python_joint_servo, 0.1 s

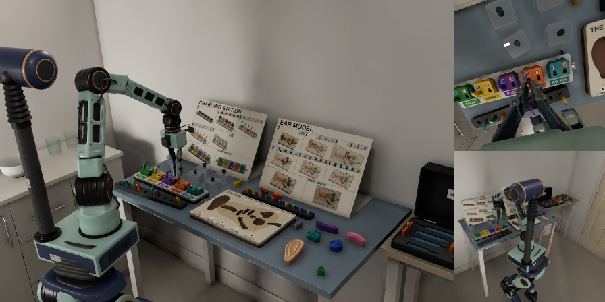R joints -29 19 -43 111 16 55 -5, 455 -51 93, 0 0 -100, -27 -96 0, 8. Torso joints 290. Base. Camera -1003 -1048 935, 81 42 -40, 44 -90 -5
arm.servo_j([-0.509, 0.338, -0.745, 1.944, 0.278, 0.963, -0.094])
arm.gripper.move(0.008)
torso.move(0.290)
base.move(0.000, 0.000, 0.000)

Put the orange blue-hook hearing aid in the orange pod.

arm.servo_j([-0.508, 0.341, -0.743, 1.947, 0.281, 0.958, -0.097])
arm.gripper.move(0.000)
